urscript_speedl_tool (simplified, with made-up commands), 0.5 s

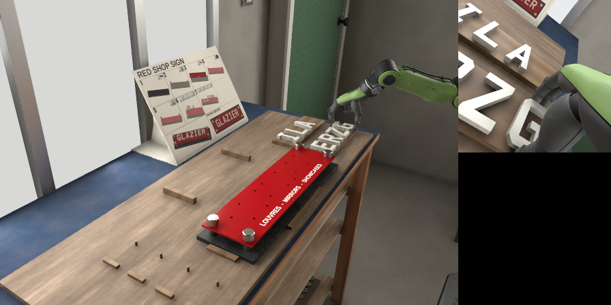R 404 539 1286, 0 100 0, -84 0 54, 64, tips 16 8 125, 23 88 126, 6 87 125, -10 41 59. Base. Camera 579, 0 45 89, 100 -1 0

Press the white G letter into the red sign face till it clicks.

speedl(in_tool([-0.001, 0.008, -0.090, -0.02, -0.03, 0.05]), a=5)
rq_move(122)
set_thumb([-0.002, -0.021, 0.006])
set_index([0.001, 0.010, 0.000])
set_middle([0.001, 0.012, 0.004])
set_ring([0.000, 0.003, -0.005])
set_base([0.000, 0.000, 0.000])
